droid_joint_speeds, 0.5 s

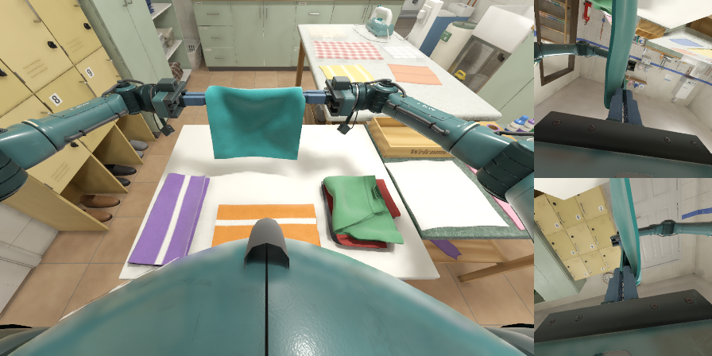R joints 70 37 -75 63 -12 66 -92, 573 -83 1075, 0 100 1, -100 -1 7, 4. L joints 73 42 -82 60 -6 72 -95, 570 142 1072, 0 -100 0, 100 0 -8, 4. Torso joints 414. Base. Head 0 52. Camera 105 0 1335, 62 0 -78, 0 -100 0

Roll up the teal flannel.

[0.04, 0.02, -0.09, 0.02, 0.08, -0.02, 0.49, 0.98, 0.08, 0.01, -0.17, 0.01, 0.13, -0.01, 0.47, 0.99, -0.001, 0.000, 0.000, 0.000, 0.00, 0.00]
